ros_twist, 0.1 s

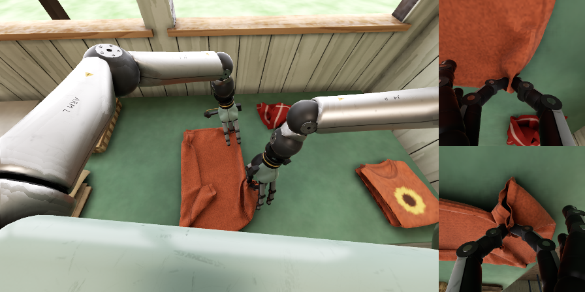R 344 -94 72, -14 22 -97, -87 -50 1, 0, tips 0 -13 145, 23 78 145, 0 4 147, -23 79 145. L 612 -10 49, 2 -18 -98, 99 17 -1, 0, tips 0 7 145, 23 -83 143, 0 -10 146, -23 -83 143. Base. Head 5 57. Camera 125 4 651, 54 4 -84, 8 -100 0

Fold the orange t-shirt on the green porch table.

right_twist: {linear: {x: -0.002, y: 0.060, z: 0.053}, angular: {x: -0.07, y: -0.04, z: -0.27}}
right_gripper: {position: 0.000}
right_thumb: {thumb_x: 0.000, thumb_y: 0.000, thumb_z: 0.000}
right_index: {index_x: 0.000, index_y: 0.000, index_z: 0.000}
right_middle: {middle_x: 0.000, middle_y: 0.000, middle_z: 0.000}
right_ring: {ring_x: 0.000, ring_y: 0.000, ring_z: 0.000}
left_twist: {linear: {x: -0.007, y: 0.035, z: 0.028}, angular: {x: -0.16, y: -0.02, z: 0.00}}
left_gripper: {position: 0.000}
left_thumb: {thumb_x: 0.000, thumb_y: 0.000, thumb_z: 0.000}
left_index: {index_x: 0.000, index_y: 0.021, index_z: 0.008}
left_middle: {middle_x: 0.000, middle_y: 0.000, middle_z: 0.000}
left_ring: {ring_x: 0.000, ring_y: 0.000, ring_z: 0.000}
cmd_vel: {linear: {x: 0.000, y: 0.000}, angular: {z: 0.00}}
head: {pan: 0.00, tilt: 0.00}
